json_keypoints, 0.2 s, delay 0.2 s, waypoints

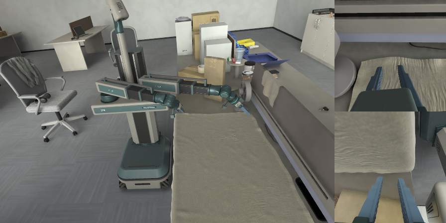R 195 389 62, -62 23 -75, -34 -94 0, 30. L 267 844 61, -5 66 -75, 99 10 3, 31. Camera 1442 432 848, -84 -9 -53, -5 99 -10
{"right": {"points": [269.9, 361.4, 151.7, 203.5, 412.8, 62.3, 186.2, 365.5, 62.1]}, "left": {"points": [272.4, 764.9, 150.8, 291.9, 846.9, 61.7, 241.6, 841.7, 60.3]}}

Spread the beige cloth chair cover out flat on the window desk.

{"right": {"points": [267.5, 364.2, 135.7, 218.9, 408.4, 32.1, 201.6, 361.1, 32.3]}, "left": {"points": [283.4, 789.6, 136.9, 295.4, 854.5, 33.5, 246.3, 842.2, 32.5]}}
